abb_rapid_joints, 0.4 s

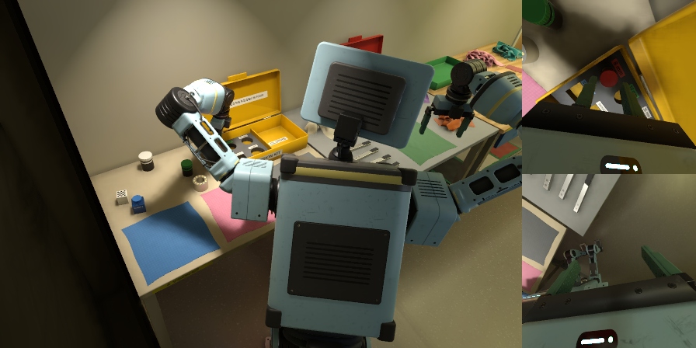R joints 37 130 32 108 139 -102 35, 359 -346 1111, 0 0 -100, 0 -100 0, 110. L joints 9 133 14 102 118 -70 108, 498 442 893, 1 14 -99, 100 -9 0, 43. Torso joints 270. Base. Camera -641 172 1742, 74 5 -67, 10 -99 4
T_ROB_R: MoveAbsJ [37.1,129.6,31.9,108.0,139.2,-102.3,34.8], vmax, fine, tool0;
T_ROB_R: g_MoveTo 110.0;
T_ROB_L: MoveAbsJ [9.3,132.9,14.3,102.2,117.7,-69.7,108.4], vmax, fine, tool0;
T_ROB_L: g_MoveTo 42.7;
Set_torso [270.2];
Set_base [0.0,0.0,0.0];

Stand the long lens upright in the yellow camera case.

T_ROB_L: MoveAbsJ [12.6,131.8,13.4,103.1,117.7,-71.8,107.1], vmax, fine, tool0;
T_ROB_L: g_MoveTo 47.7;
Set_base [-0.1,0.0,0.0];
